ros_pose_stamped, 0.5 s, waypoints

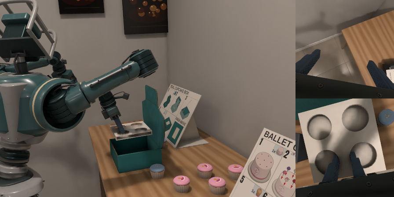R 372 -134 165, 30 -19 -94, -50 -86 1, 26. L 419 363 298, 43 19 -88, 42 -91 1, 110. Base. Camera -379 -1047 557, 70 68 -21, 69 -72 -5
right_pose: {position: {x: 0.3721, y: -0.1338, z: 0.1647}, orientation: {x: 0.950, y: -0.255, z: 0.169, w: 0.052}}
right_gripper: {position: 0.0263}
left_pose: {position: {x: 0.4191, y: 0.3631, z: 0.2979}, orientation: {x: -0.947, y: -0.208, z: -0.241, w: 0.050}}
left_gripper: {position: 0.1100}
base: {forward: 0.0000, left: 0.0000, turn_left: 0.000}

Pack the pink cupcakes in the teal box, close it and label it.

right_pose: {position: {x: 0.3831, y: -0.1237, z: 0.1239}, orientation: {x: 0.952, y: -0.249, z: 0.170, w: 0.047}}
right_gripper: {position: 0.0231}
left_pose: {position: {x: 0.4190, y: 0.3630, z: 0.2976}, orientation: {x: -0.947, y: -0.208, z: -0.241, w: 0.050}}
base: {forward: -0.0001, left: 0.0001, turn_left: 0.000}
